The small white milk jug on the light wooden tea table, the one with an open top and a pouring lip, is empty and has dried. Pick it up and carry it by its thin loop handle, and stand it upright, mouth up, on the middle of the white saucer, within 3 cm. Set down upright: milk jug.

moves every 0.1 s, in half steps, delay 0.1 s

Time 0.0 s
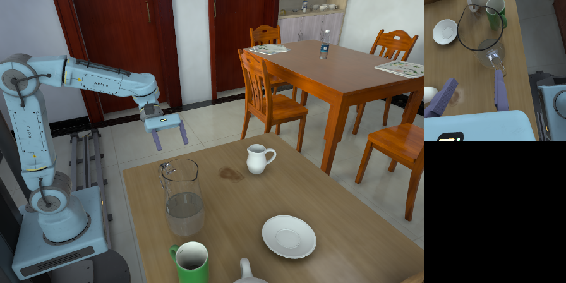C531 R459606421529568433410497457072e368551432

hold
R500498500
R500490500e500490500
R500480500e500478500
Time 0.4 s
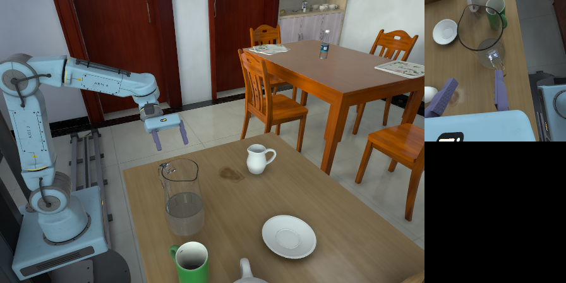C531 R459606421529568433410497457072e368551432

R500470500e500468500
R500464500e500462500
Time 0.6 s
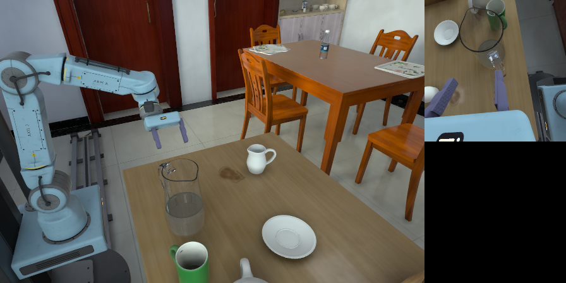C531 R459604421529568433410497457072e368549432

R500456500e500458500
R500446500e498456498
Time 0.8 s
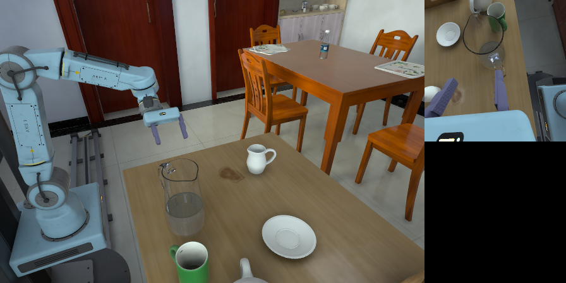C531 R459600421529568433410497457072e368545432

R500450500e498458498
R500456500e498458500
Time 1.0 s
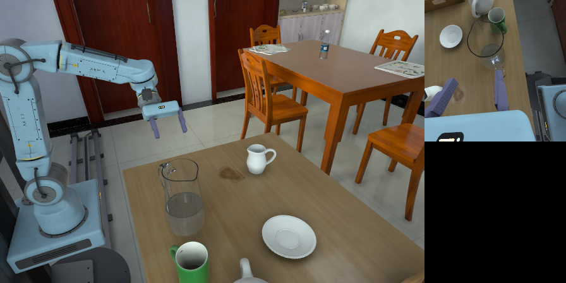C531 R459593421529568433410497457072e368537432

R500460500e500458500
R500458500e500458500
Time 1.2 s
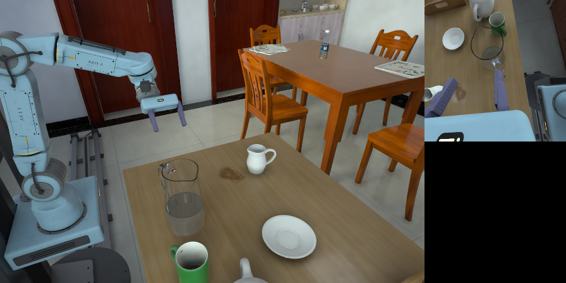C531 R459589421529568433410497457072e368535432

R500458498e500460500
R500460502e500460500
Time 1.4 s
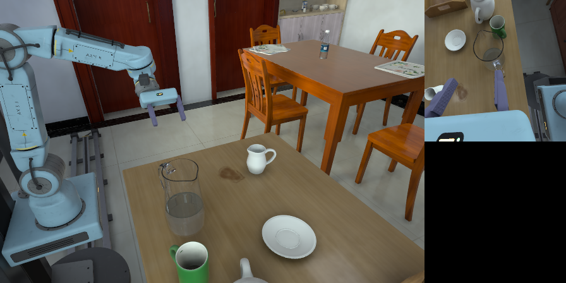C531 R459585421529568433410497457072e368531432

R500458500e500460500
R500460500e500460500
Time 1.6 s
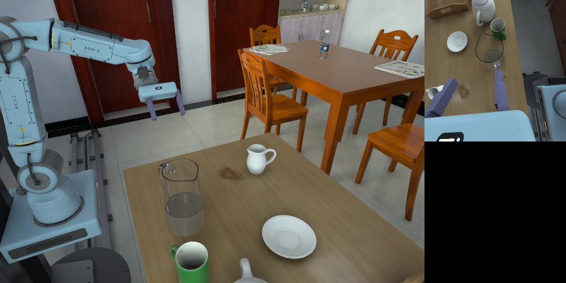C531 R459580421529568433410497457072e368526432

R500462500e500460500
R500460500e500460500
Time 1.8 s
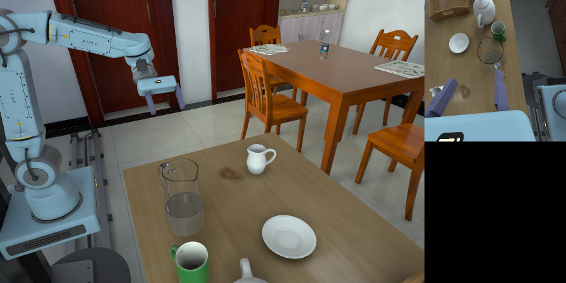C531 R459575421529568433410497457072e368522432

R500460500e500458500
R500460500e500458500
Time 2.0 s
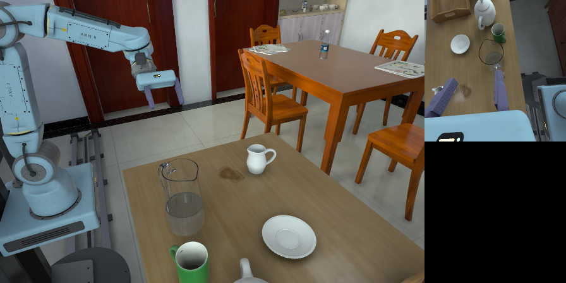C531 R459570421529568433410497457072e368515432

R500458500e500458500
R500458500e500458500
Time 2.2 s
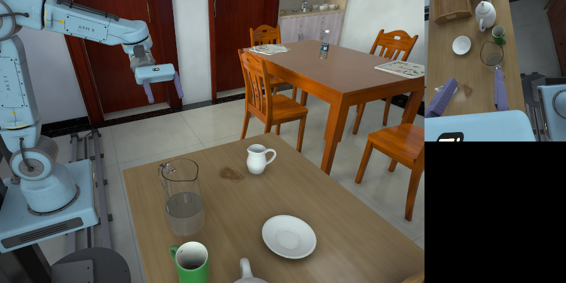C531 R459566421529568433410497457072e368511432

R500458500e500458500
R502458500e500458500
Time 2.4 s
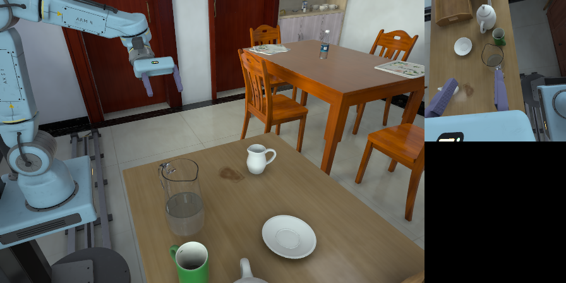C531 R459562421529568433410497457072e368508432

R500460500e500458500
R500460500e500458500
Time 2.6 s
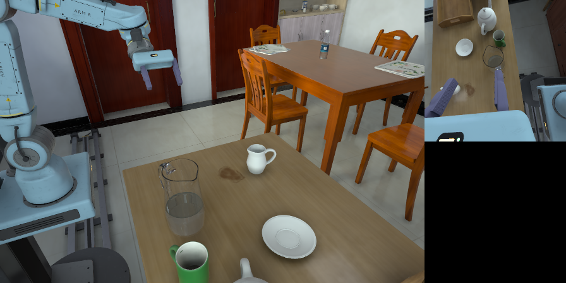C531 R459556421529568433410497457072e368502432

R500458500e500458500
R500462500e500458500
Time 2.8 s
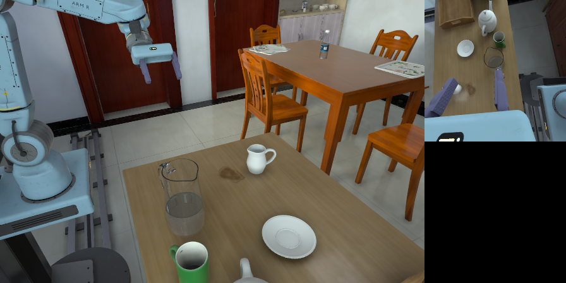C531 R459553421529568433410497457072e368499432

R500470500e502458502
R500480500e502470502
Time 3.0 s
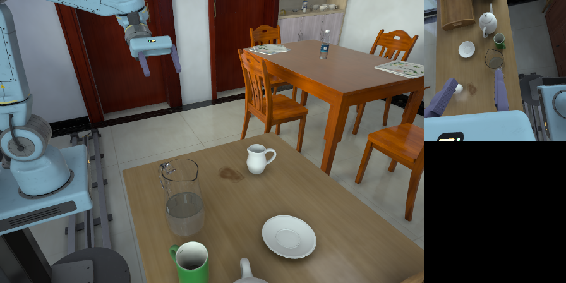C531 R459549421529568433410497457072e368495432

Re502486500
R500498500
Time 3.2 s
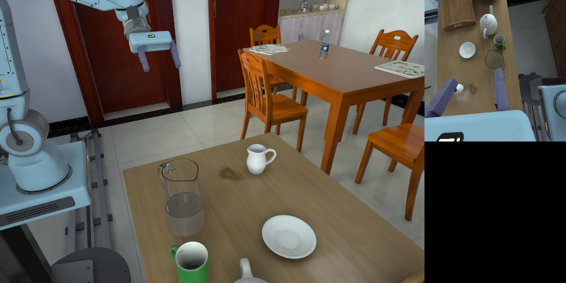C531 R459546421530568433410497457072e368491432

hold
hold
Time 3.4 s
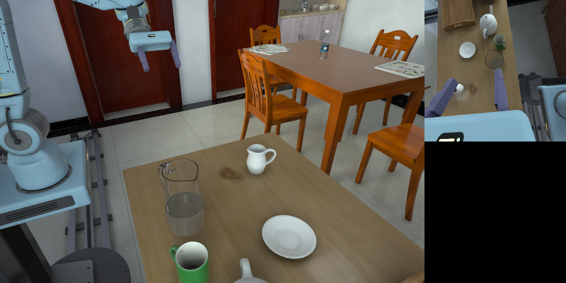C531 R459546421529568433410497457072e368491432

R515510506500496500500
R532526514502490500500
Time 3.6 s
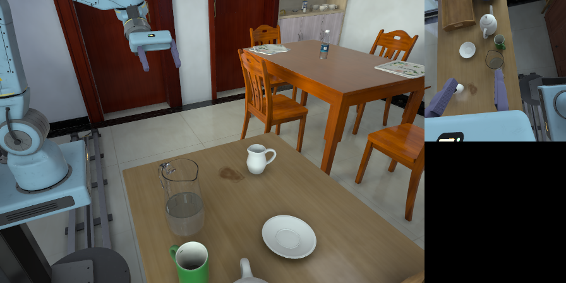C531 R459546421529568433410497457072e368491432

R554542525504484501500
R567552531504478501500
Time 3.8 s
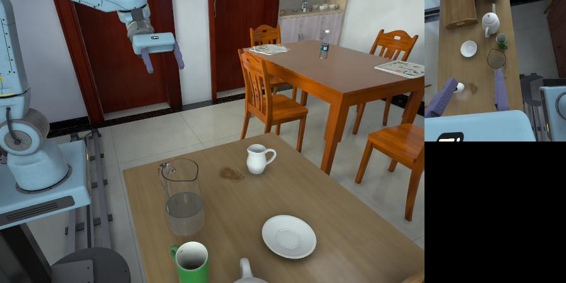C531 R462549422532568434411497454072e371491433

R578560536504472501500
R580564538506468503500
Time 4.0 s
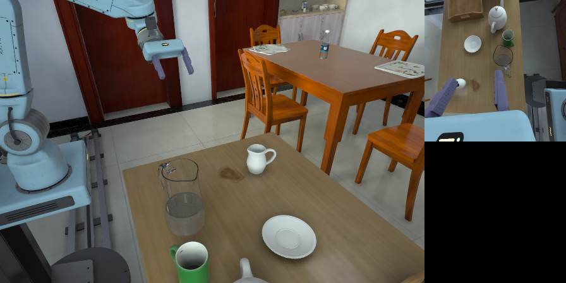C531 R469555426536570438415497447072e377492435

R584566539506466503500
R582564539506464503500
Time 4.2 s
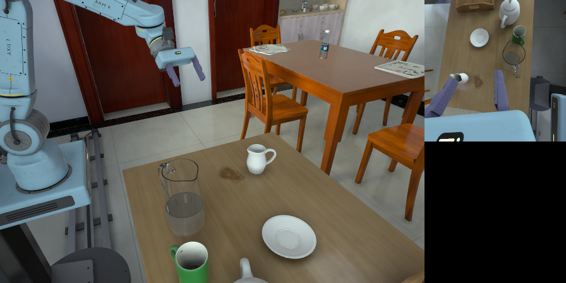C531 R478562430542571444422497437072e385494437

R580562538506462503500
R578562536506462503500
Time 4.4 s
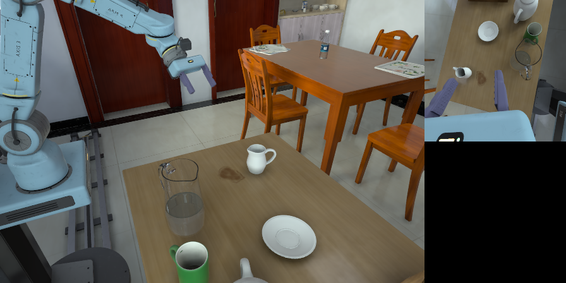C531 R487569434548573451431497428072e392497438

R578560538504464503500
R576560538505464505468
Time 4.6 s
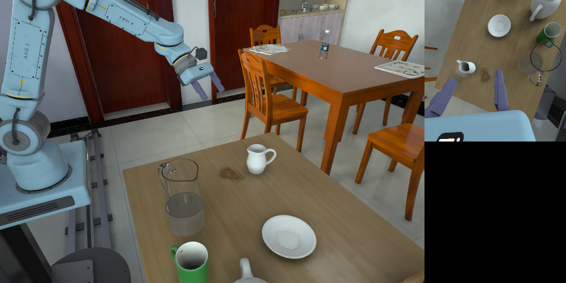C531 R495575438553575460441498419072e399500438

R574560538505462505500
R573560535505462505500
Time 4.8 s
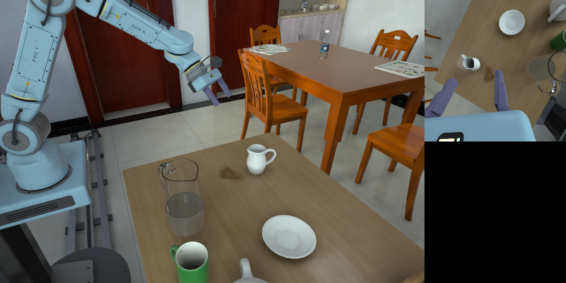C531 R504582443556577468453498412071e407504438

R573564535505464505500
R576566536505464505500
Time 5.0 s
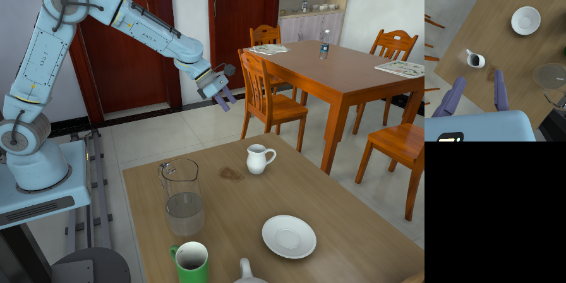C531 R511589447558578477466498406048e414508437

R576568536503462506500
R576570536503464506500
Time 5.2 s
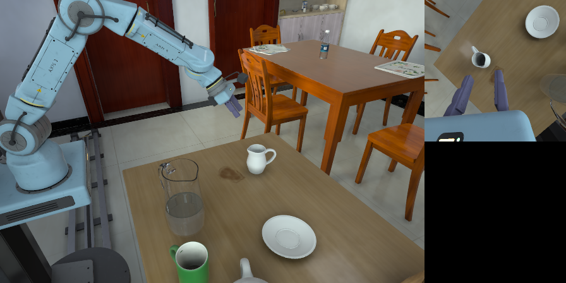C531 R520596451558580486478499402040e423515435

R575576534503466506500
R571578533503468504500
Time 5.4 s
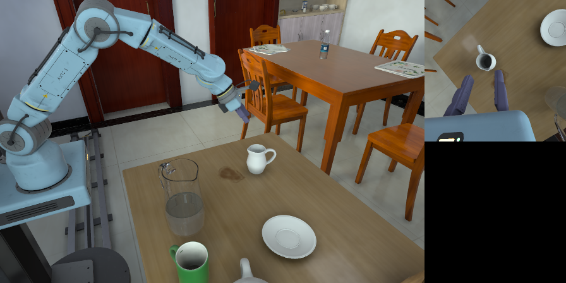C531 R528604455557582494491499400040e431523432

R562576528501470504500
R554574523501476504500
